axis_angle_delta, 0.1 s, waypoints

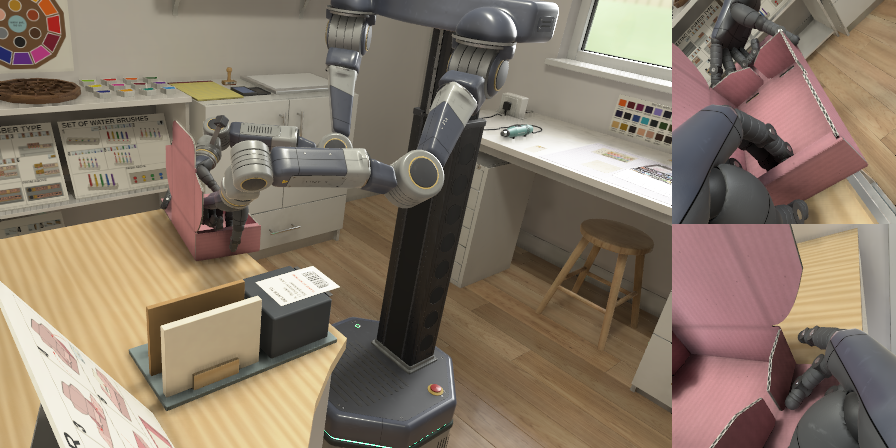R 532 -132 843, 7 82 -57, 100 -7 2, 96, tips 13 -18 121, 20 129 111, 3 63 125, -9 33 68, -19 34 63. L 563 66 857, 0 -5 -100, 12 99 -5, 23, tips 15 -28 125, 24 -65 126, 6 -66 125, -10 -40 66, -22 -39 59. Base. Camera 1049 942 1389, -59 -68 -43, -78 61 10

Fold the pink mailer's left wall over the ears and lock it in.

right position: -0.2 0.1 -0.8; rotation: -0.13 0.96 0.24 1.2; gripper: 9.6; thumb: 0.0 0.0 0.0; index: 0.0 0.0 0.0; middle: -0.2 0.6 0.3; ring: -0.1 0.0 -0.1; little: 0.1 0.1 0.1
left position: 0.1 0.0 -0.4; rotation: 0.30 -0.78 0.55 0.2; gripper: 2.3; thumb: 0.0 0.0 0.0; index: 0.0 -0.1 0.0; middle: 0.0 0.0 0.0; ring: 0.0 0.0 0.0; little: 0.0 0.0 0.0
base: 0.0 0.0 0.0
